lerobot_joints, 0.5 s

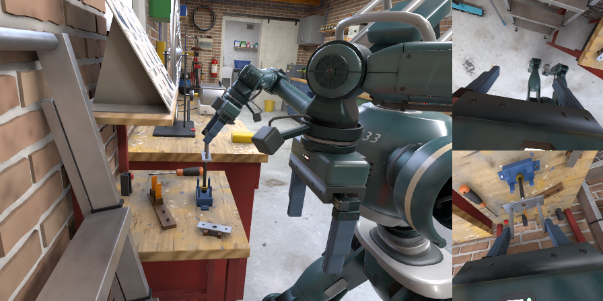R joints 136 65 -112 131 -94 78 67, 425 -239 215, 57 0 -82, 0 100 0, 70. L joints -11 126 35 123 -50 86 -133, 320 266 227, 0 0 -100, 0 -100 0, 110. Torso joints 303. Base. Camera 491 575 444, -15 -94 -32, -99 13 6
{"right_j1.pos": 135.9, "right_j2.pos": 64.5, "right_j3.pos": -111.6, "right_j4.pos": 131.5, "right_j5.pos": -93.8, "right_j6.pos": 78.2, "right_j7.pos": 66.5, "right_grip.pos": 64, "left_j1.pos": -11.1, "left_j2.pos": 125.8, "left_j3.pos": 35.0, "left_j4.pos": 123.3, "left_j5.pos": -49.8, "left_j6.pos": 86.2, "left_j7.pos": -133.4, "left_grip.pos": 100, "t1.pos": 302.9, "forward.pos": 0.0, "left.pos": 0.0, "turn_left.pos": 0.0}

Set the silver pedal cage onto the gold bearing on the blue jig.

{"right_j1.pos": 134.3, "right_j2.pos": 65.4, "right_j3.pos": -112.4, "right_j4.pos": 132.5, "right_j5.pos": -96.1, "right_j6.pos": 76.9, "right_j7.pos": 66.7, "right_grip.pos": 58, "left_j1.pos": -11.1, "left_j2.pos": 125.8, "left_j3.pos": 35.0, "left_j4.pos": 123.3, "left_j5.pos": -49.8, "left_j6.pos": 86.2, "left_j7.pos": -133.4, "left_grip.pos": 100, "t1.pos": 302.9, "forward.pos": -0.1, "left.pos": -0.1, "turn_left.pos": 0.0}
